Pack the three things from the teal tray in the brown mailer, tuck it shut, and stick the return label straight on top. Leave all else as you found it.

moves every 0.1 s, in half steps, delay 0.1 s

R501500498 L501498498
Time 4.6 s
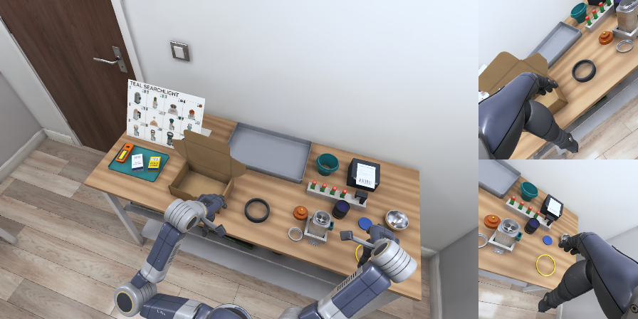C552 R597709332500600500549500587096t515488623i521606624m504606625r487607622l472604602e538707277 L483723360500600500451500413096t515512623i521394624m504394625r487393622l472396602e430727301

R501494498 L501494498
R501484496e500486500 L501484498e500486500
R501470496e499470498 L501468496e499472498
R499456496e500460500 L501456496e500460500
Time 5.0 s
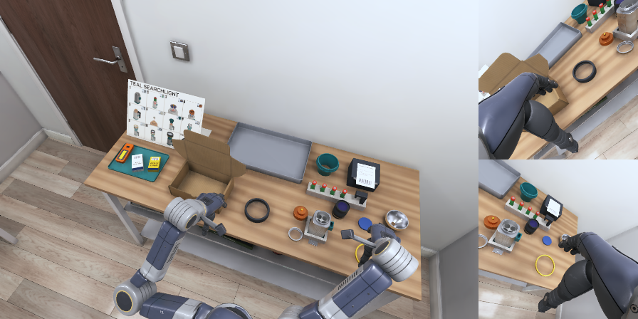C552 R597706332500600500549500587096t515488623i521606624m504606625r487607622l472604602e538706277 L483720360500600500451500413096t515512623i521394624m504394625r487393622l472396602e430725301

R499448496e502454501 L501446496e501452504
R501450498e502452501 L501448498e501452504
R503454497e500454500 L501454498e500456500
R501454498e500456500 L501456498e500458500
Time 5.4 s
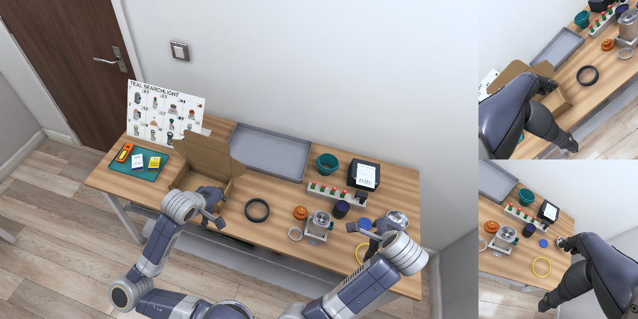C552 R597696331500600500549500587096t515488623i521606624m504606625r487607622l472604602e538696277 L483710360500600500451500413096t515512623i521394624m504394625r487393622l472396602e430715302

R501456498e500460500 L499458498e500460500
R501462498e500462500 L499460498e500464500
R501462496e500464500 L501460496e500464500
R501460496e500464500 L501460496e500462500
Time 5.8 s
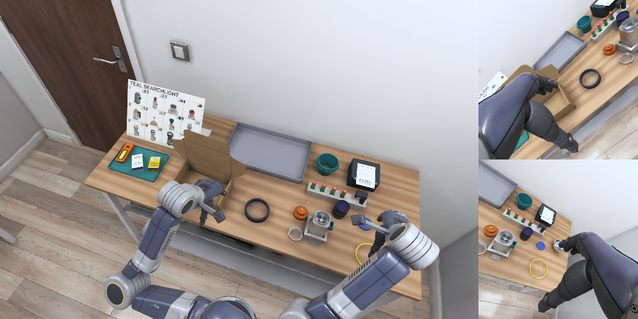C552 R597686332500600500549500587096t515488623i521606624m504606625r487607622l472604602e538686277 L482701360500600500451500413096t515512623i521394624m504394625r487393622l472396602e429706302

R501462498e500464500 L501462498e500464500
R501468498e498468499 L501468498e501468498
R501480496e497476497 L501478498e501478496
hold
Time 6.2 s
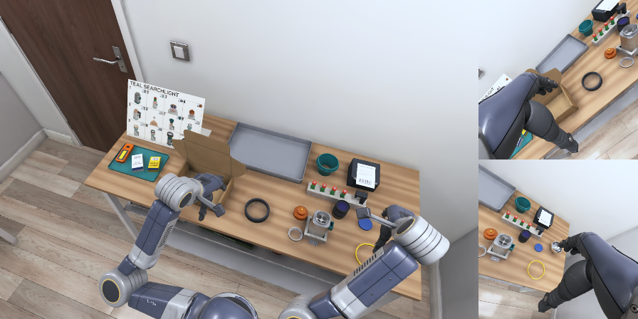C552 R597679332500600500549500587096t515488623i521606624m504606625r487607622l472604602e538678277 L483693360500600500451500413096t515512623i521394624m504394625r487393622l472396602e429698302

hold
R499498498
hold
hold
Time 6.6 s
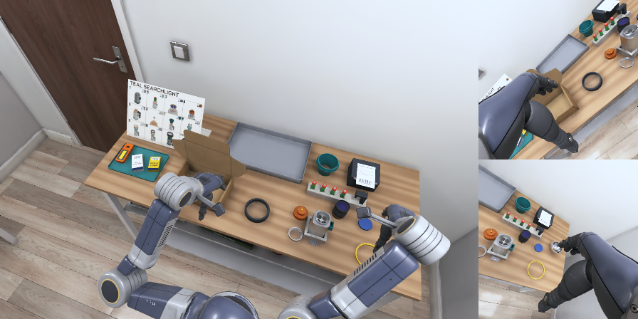C552 R597679332500600500549500587096t515488623i521606624m504606625r487607622l472604602e538677277 L483693360500600500451500413096t515512623i521394624m504394625r487393622l472396602e430697301

Re503506503
Re515522515 L501498496
Re524532520
hold
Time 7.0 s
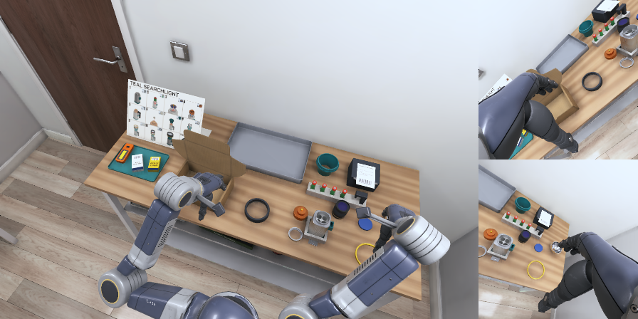C552 R597679331500600500549500587096t515488623i521606624m504606625r487607622l472604602e539679278 L483693360500600500451500413096t515512623i521394624m504394625r487393622l472396602e430697301

Re508508506
hold
hold
hold
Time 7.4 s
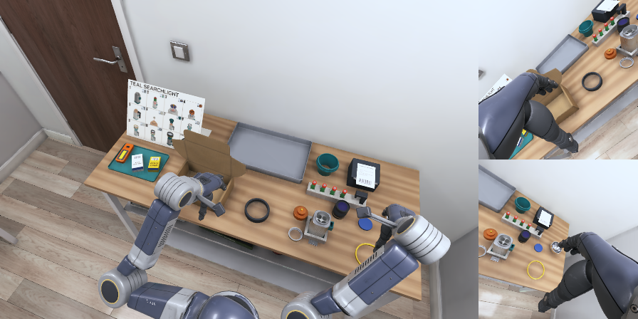C552 R597679331500600500549500587096t515488623i521606624m504606625r487607622l472604602e541682280 L483693360500600500451500413096t515512623i521394624m504394625r487393622l472396602e430696301

hold
B500501500
B500504500
B501509501
B502515502
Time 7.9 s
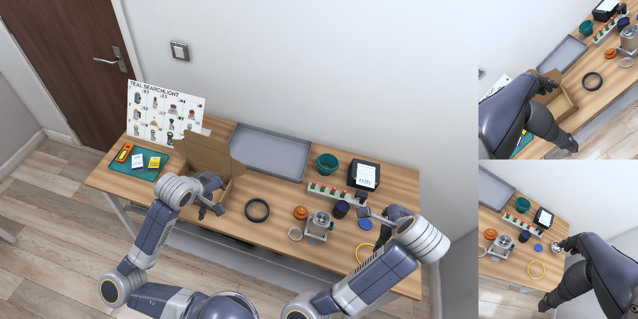C552 R596679332500600500549500587096t515488623i521606624m504606625r487607622l472604602e541682281 L482693360500600500451500413096t515512623i521394624m504394625r487393622l472396602e429696301

B502521503
B502527503
B503532503
B504536504
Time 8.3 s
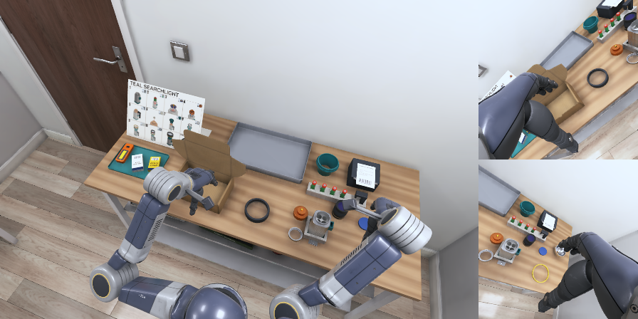C552 R588679337500600500548500588096t515488623i521606624m504606625r487607622l472604602e533682286 L474693365500600500452500412096t515512623i521394624m504394625r487393622l472396602e421697305

B504540504
B504544505
B504548505
B504552506
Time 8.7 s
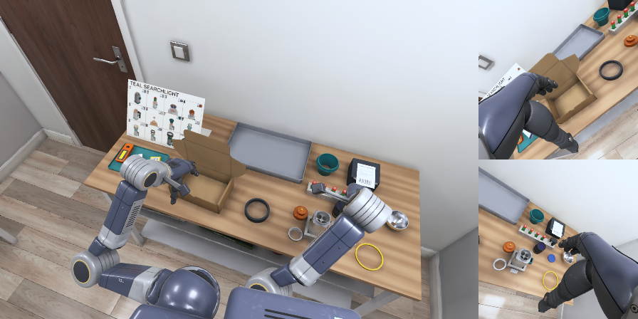C552 R573679348500600500547500588096t515488623i521606624m504606625r487607622l472604602e518682296 L458693374500600500453500412096t515512623i521394624m504394625r487393622l472396602e406697314

B505555506
B505557506
B505559506
B505560506
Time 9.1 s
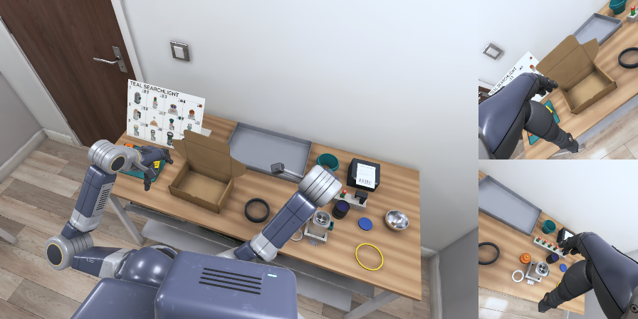C552 R550679362500600500545500589096t515488623i521606624m504606625r487607622l472604602e497682309 L435693386500600500455500411096t515512623i521394624m504394625r487393622l472396602e384697325

B506561507
B506562507
B506562507
B505561506
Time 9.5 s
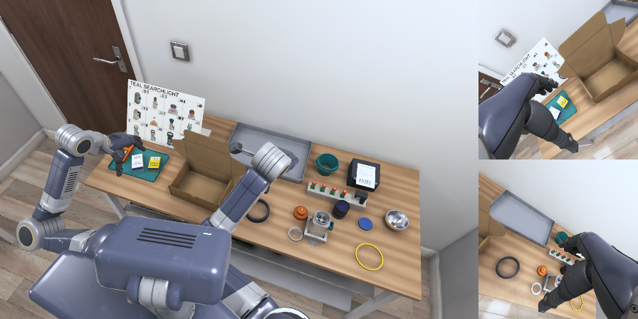C552 R525679377500600500543500590096t515488623i521606624m504606625r487607622l472604602e473682323 L410693399500600500457500410096t515512623i521394624m504394625r487393622l472396602e360696337

B505559506
B505558506
B505556506
B505553506
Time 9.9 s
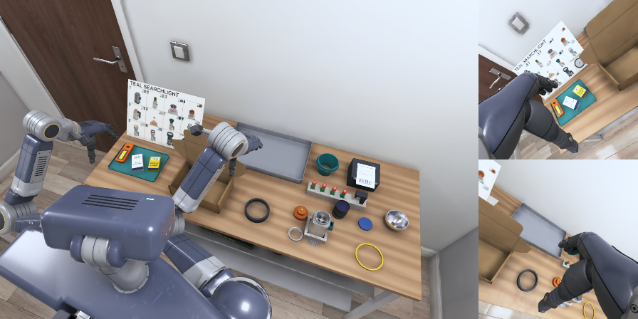C552 R500679392500600500542500591096t515488623i521606624m504606625r487607622l472604602e449682336 L384693411500600500458500409096t515512623i521394624m504394625r487393622l472396602e336696348

B505550506
B505547505
B504543504
B503538504
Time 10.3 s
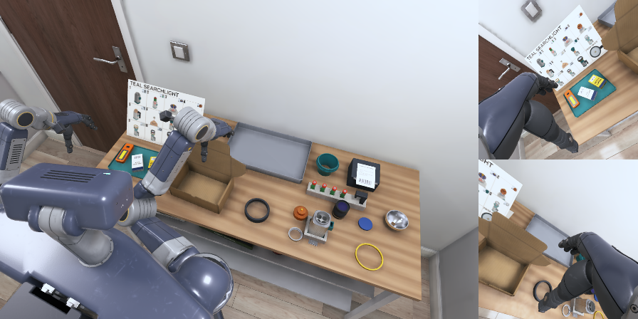C552 R479679404500600500540500592096t515488623i521606624m504606625r487607622l472604602e429682348 L362693422500600500460500408096t515512623i521394624m504394625r487393622l472396602e315696358

B503533504
B503529503
B502524503
B501519502
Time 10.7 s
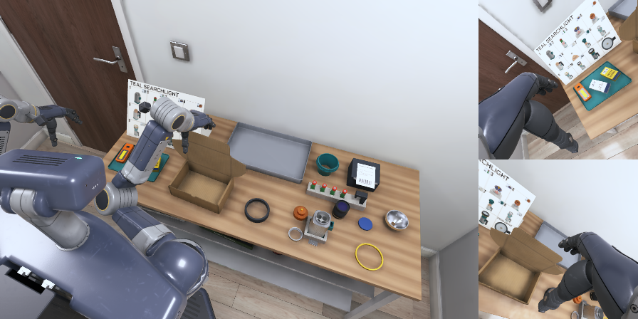C552 R464679412500600500539500592096t515488623i521606624m504606625r487607622l472604602e415682355 L348693428500600500461500408096t515512623i521394624m504394625r487393622l472396602e301696364

B501513501
B501507501
hold
hold
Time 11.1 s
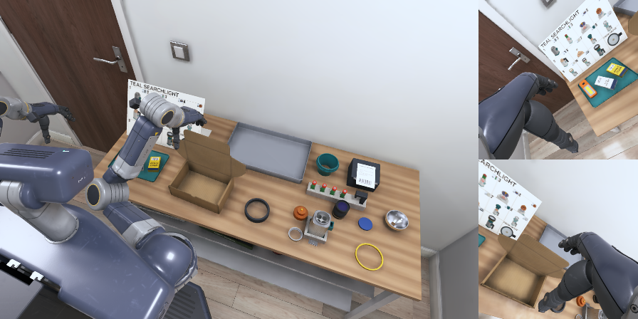C552 R458679415500600500539500592096t515488623i521606624m504606625r487607622l472604602e409682358 L341693431500600500461500408096t515512623i521394624m504394625r487393622l472396602e296696366

hold
hold
hold
R499498498
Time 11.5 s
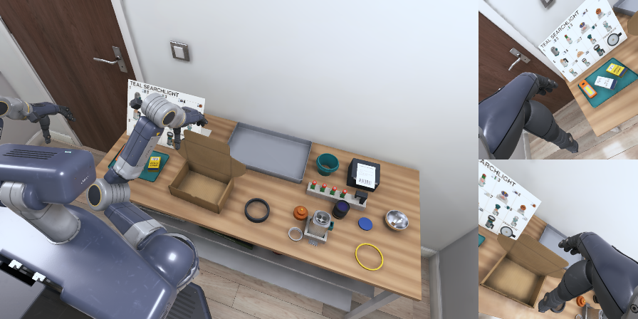C552 R459679415500600500539500592096t515488623i521606624m504606625r487607622l472604602e409682358 L342693430500600500461500408096t515512623i521394624m504394625r487393622l472396602e296696366

R506496498502500499500
R512492499504502501500
R519488501509504502500e517506516
R526482503513504501500e522510521
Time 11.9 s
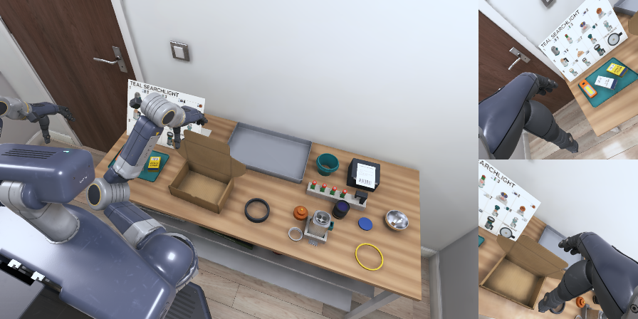C552 R459678415500600501539499592096t515488623i521606624m504606625r487607622l472604602e409682358 L342693431500600500461500408096t515512623i521394624m504394625r487393622l472396602e296696366

R531476506515506500500e530512527
R536470509516506499500e538512531
R541466507520506496500e542516532
R547460505524506495500e547518533
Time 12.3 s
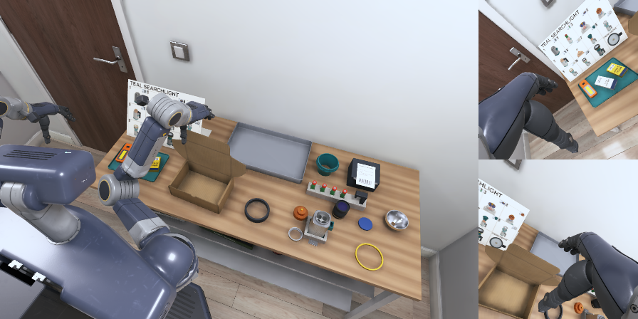C552 R465673418500599512543489590096t515488623i521606624m504606625r487607622l472604602e416684364 L342693431500600500461500408096t515512623i521394624m504394625r487393622l472396602e296697366

R551456502526506495500e558520536
R552452502527504492500e569518537
R552452500526502489500e572524534
R549452497525502487500e582522531
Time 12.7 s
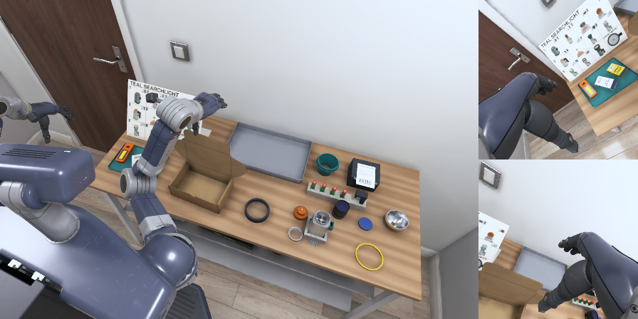C552 R476663420506595530545471584096t515488623i521606624m504606625r487607622l472604602e428688372 L342693431500600500461500408096t515512623i521394624m504394625r487393622l472396602e296696366

R545450491524500483500e591526528
R540454489524498481500e598526522
R536460488521496478500e602528515
R532466489516496477500e604524506
